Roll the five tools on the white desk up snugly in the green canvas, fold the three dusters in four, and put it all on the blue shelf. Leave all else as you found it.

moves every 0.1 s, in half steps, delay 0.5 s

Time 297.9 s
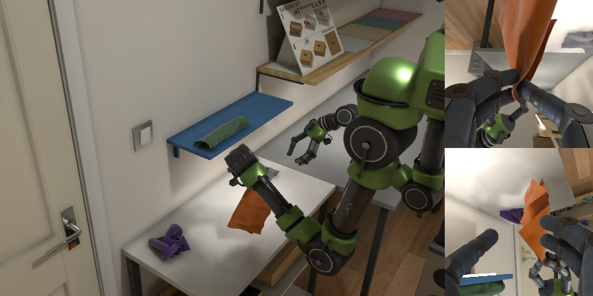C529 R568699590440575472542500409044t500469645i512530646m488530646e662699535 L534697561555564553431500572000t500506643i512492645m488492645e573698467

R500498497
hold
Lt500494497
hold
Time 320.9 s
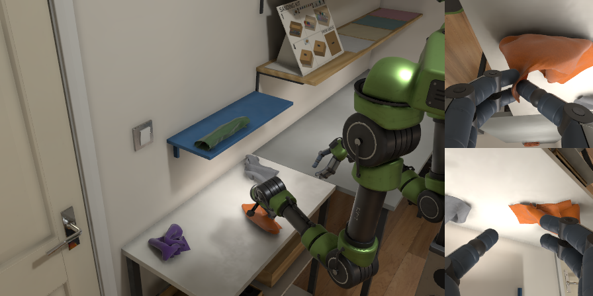C529 R595727611438578498512507401044t500469645i512530646m488530646e667696517 L545745563530587538431492572000t500506643i512492645m488493645e586700455

L491534462497492503500
L493522473497494503500
hold
hold
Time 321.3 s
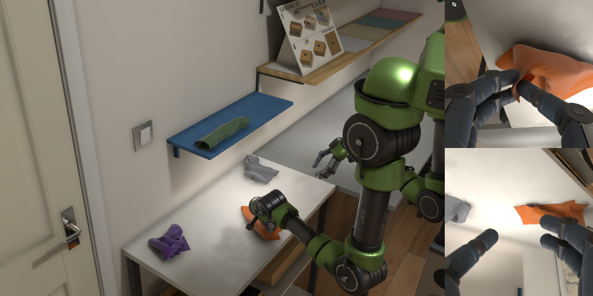C529 R595727611438578498512507401044t500469645i512530646m488530646e667696517 L543753554525589538427492568000t500506643i512492645m488493645e590699449

hold
hold
hold
hold
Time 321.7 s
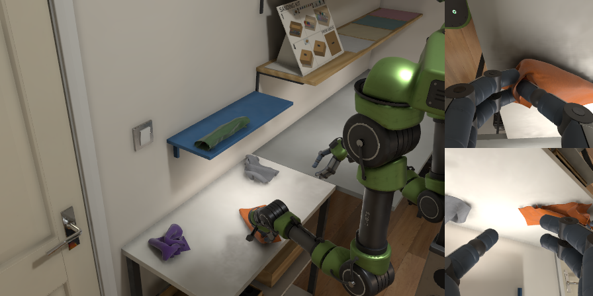C529 R595727611438578498512507401044t500469645i512530646m488530646e667696517 L541758549522590537424492564000t500506643i512492645m488493645e592699447

L503500500
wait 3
R493504496500504494500 L511496500501502499500
R482510493500510489500 L523494498
R470516490499516482500 L535492496500504500500
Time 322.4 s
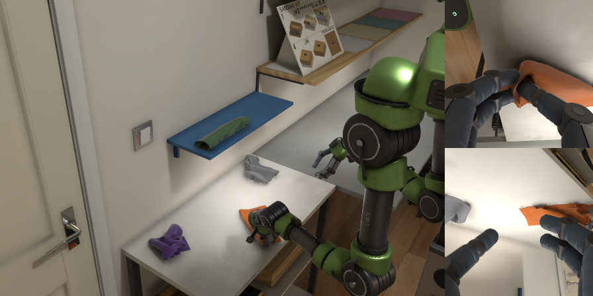C529 R595727611438578498512507401044t500469645i512530646m488530646e667696517 L541759549522590537424492564000t500506643i512492645m488493645e592699447

R462520489498522475500 L544492496500504500500
R456522489498524472500 L550490497501506501500
R453524489499526470500 L552490497500506500500
R451524489499528470500 L554490495500506500500
R448524489499528470500 L554488495501506499500
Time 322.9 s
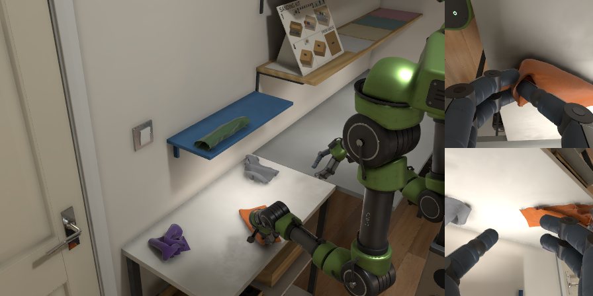C529 R594728611441581499510506401044t500469645i512530646m488530646e669696518 L543758549522590537424492565000t500506643i512492645m488493645e593699445

R446526488498530472500 L552490491501506499500
R446528488495530474500 L551490490501506499500
R444530488493530476500 L551490487500506500500
R445530489493530476500 L551490487500506500500
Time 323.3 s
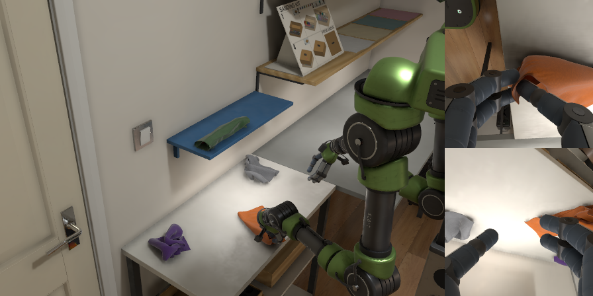C529 R588732609454588505498504400044t500469645i512530646m488530646e670698527 L550757548523590537426492567000t500506643i512492645m488493645e594698442

R445530489493528476500 L548490487500506500500
R449528488492528477500 L545492487
R453526489492524480500 L541492488500504500500
R463520491495520486500 L536494491
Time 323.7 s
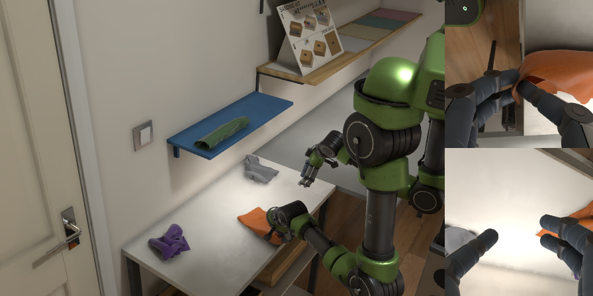C529 R580737608468594509483504402044t500469645i512530646m488530646e662700537 L558756547524590536428492569000t500506643i512492645m488493645e594697437

R476512493496512490500 L524494493
R487506496
R496502499500502497500
hold
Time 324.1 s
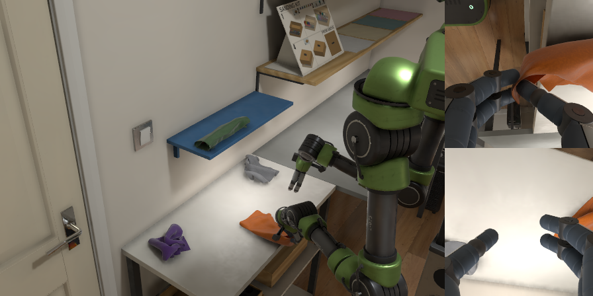C529 R571742606482598509468503405044t500469645i512530646m488530646e650699544 L566754545525590535430492571000t500506643i512492645m488493645e594696432

hold
L501500499
R501498499
hold
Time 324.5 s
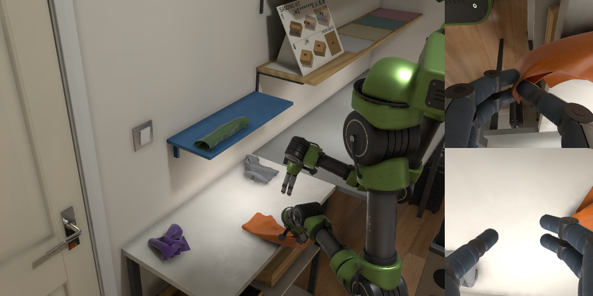C529 R567744605488599508462503408044t500469645i512530646m488530646e644699547 L569754545525590535431492572000t500506643i512492645m488493645e594696431

hold
R486502486499502499500
R468506475499506499500
R448510461496510496500
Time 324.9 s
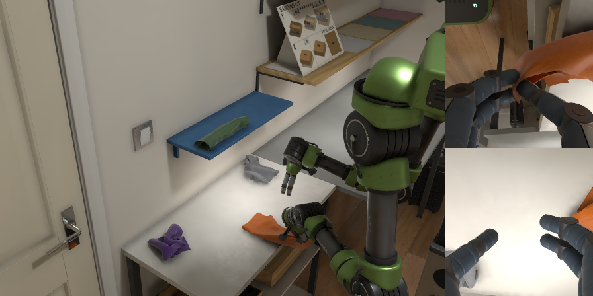C529 R567744606489599509462504408044t500469645i512530646m488530646e644699547 L569754545526590535431492572000t500506643i512492645m488493645e594696431

R439512454496512493500
R429514447496514493500
R423514444496514493500
R422514442496514493500
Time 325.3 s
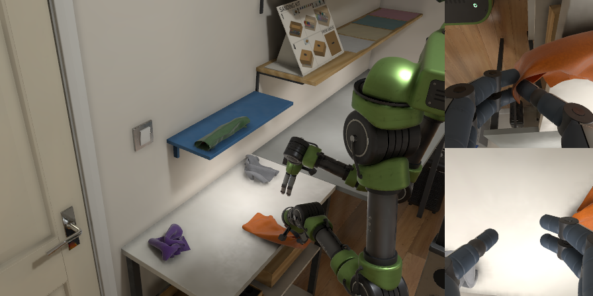C529 R567745605489599508461504408044t500469645i512530646m488530646e643699547 L569754545526590535431492572000t500506643i512492645m488493645e594696431

R420514441494514491500
R420514441493514493500
R420516441493516493500
R423520441494516494500
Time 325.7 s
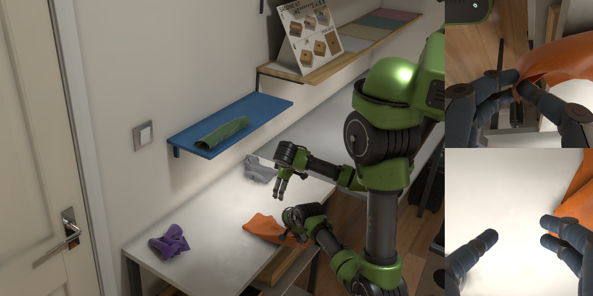C529 R557747598493599507456503410044t500469645i512530646m488530646e633696549 L569754545526590535431492572000t500506643i512492645m488493645e594696431

R427524442496516493500
R436532445497514494500
R446540450497514497500
R458544457
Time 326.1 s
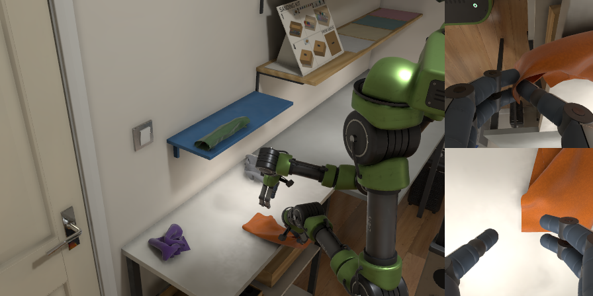C529 R544749589498600505449503414044t500469645i512530646m488530646e619691550 L569754545526590535431492572000t500506643i512492645m488493645e594696431

R469542463499508501500
R482530476
hold
hold
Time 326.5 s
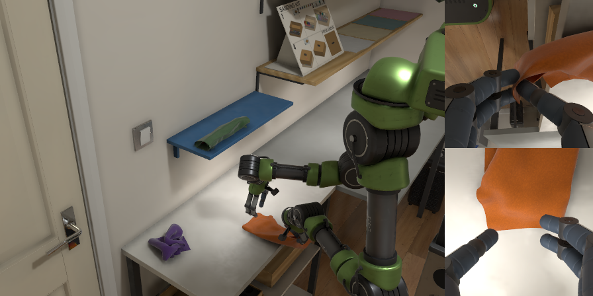C529 R533754580502600503442503419044t500469645i512530646m488530646e605684549 L569754544526590535431492572000t500506643i512492645m488493645e594696431

hold
hold
hold
hold
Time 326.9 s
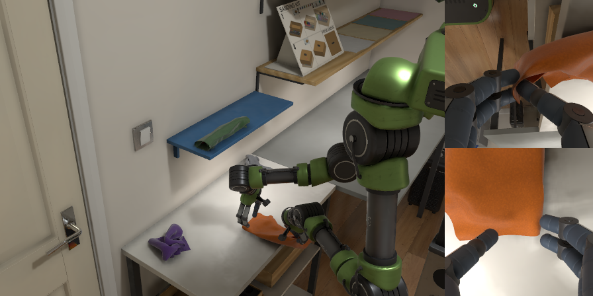C529 R528760574502600502439503421044t500469645i512530646m488530646e598679548 L569754544526590535431492572000t500506643i512492645m488493645e594696431

hold
R501498501
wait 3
R501502499
R501506499
R500512497
R499516496
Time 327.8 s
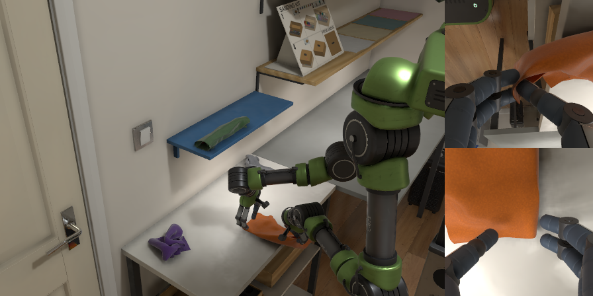C529 R527761574501600502439502421044t500469645i512530646m488530646e598679548 L569754544526590535431492572000t500506643i512492645m488493645e594696431

R500518494
R500520494
R500516497
R501512499
hold
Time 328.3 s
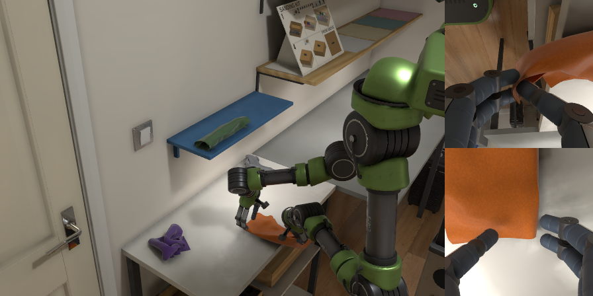C529 R527762574502600502439503421044t500469645i512530646m488530646e596678548 L569754544526590535431492572000t500506643i512492645m488493645e594696431

R503504500
hold
hold
hold
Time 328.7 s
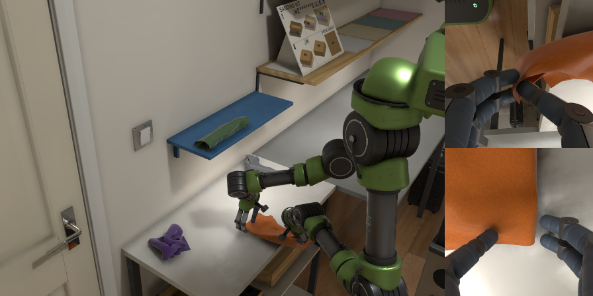C529 R527765573501600502439503421044t500469645i512530646m488530646e594676548 L569754544526590535431492572000t500506643i512492645m488493645e594696431

hold
R504500501t500501500i500499500m500499500
R506500503t500504500i500497500m500497500
R507500504t500508498i500494499m500494499
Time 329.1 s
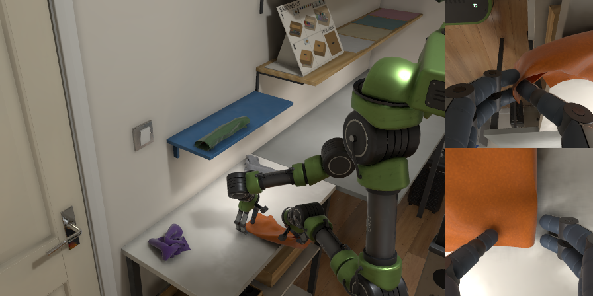C529 R527766573501600502439502421044t500469645i512530646m488530646e594675548 L569754544526590535431492572000t500506643i512492645m488493645e594696431

R508500506
R508500506t500509498i500492499m500492499
R506498506t500508499i500493499m500493499
R506498506t500507499i500493499m500494499
R506498506t500506499i500494499m500494499
R507498504t500505499i500495499m500495499
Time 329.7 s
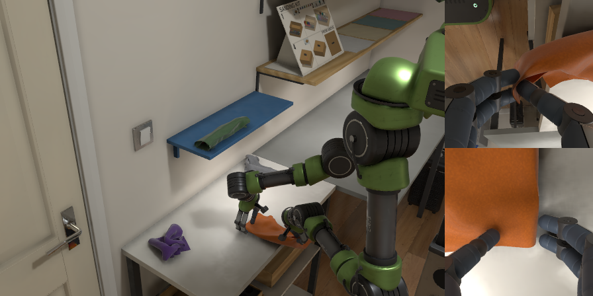C529 R527766574501600502439502421036t500474644i512527646m488527646e595676549 L569754544526590535431492572000t500506643i512492645m488493645e594696431

R507498504t500504500i500495500m500495500
R507498504t500504500i500496500m500496500
R507498504t500503500i500496500m500496500
R506498506t500504499i500496499m500496499
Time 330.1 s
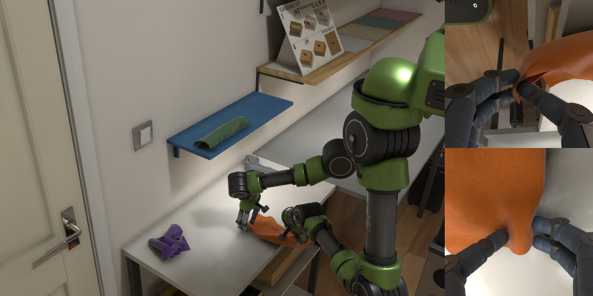C529 R528766575501600502439502421020t500482643i512520645m488520645e595677549 L569754544526590535431492572000t500506643i512492645m488493645e594696431

R506498506t500504499i500496499m500496499
R507498507
Ri500497500m500497500
R508500506t500502500
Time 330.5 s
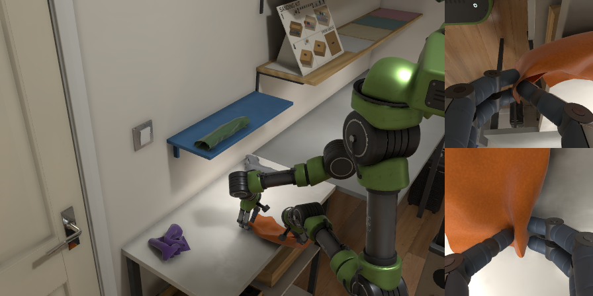C529 R529766575501600502439502421010t500487642i512515645m488515644e596678549 L569754544526590535431492572000t500506643i512492645m488493645e594696431

R507500504i500497500m500498500
Rt500502500m500498500
R504498501t500503500m500497500
Ri500497500
